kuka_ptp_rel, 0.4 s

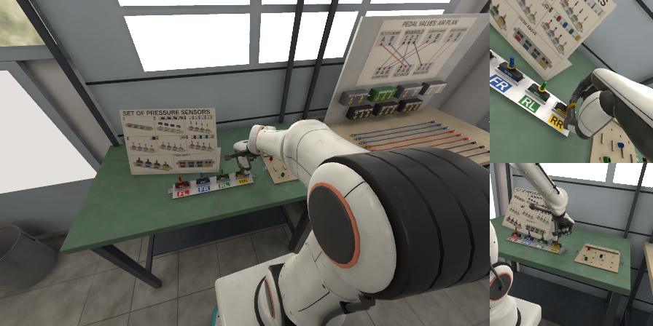R joints 8 -7 131 13 24 -31, 549 -22 914, 0 1 -100, 100 3 0, 0, tips 24 51 154, 26 81 156, 9 64 89, -14 60 80, -31 59 72. Torso joints 422. Base. Camera 19 132 1492, 68 -21 -70, -30 -95 0

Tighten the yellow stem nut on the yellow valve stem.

PTP_REL {A1 -4.87, A2 -1.03, A3 1.02, A4 -30.23, A5 -0.28, A6 42.87}
GRIP(0.3)
